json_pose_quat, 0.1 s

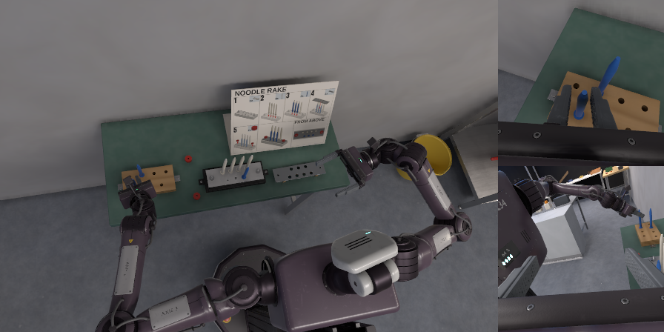R 342 -107 357, -27 95 -18, 94 22 -25, 110. L 477 509 112, 71 22 -67, 30 -95 0, 24. Base. Camera 86 350 1334, 31 -20 -93, -16 -97 16
{"right": {"position": [0.342, -0.107, 0.357], "rotation": [0.557, -0.537, -0.549, -0.317], "gripper": 0.110}, "left": {"position": [0.477, 0.509, 0.112], "rotation": [0.062, -0.904, -0.138, -0.401], "gripper": 0.024}, "base": [0.000, 0.000, 0.000]}

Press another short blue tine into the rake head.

{"right": {"rotation": [0.557, -0.536, -0.549, -0.317]}, "left": {"position": [0.477, 0.508, 0.112]}}
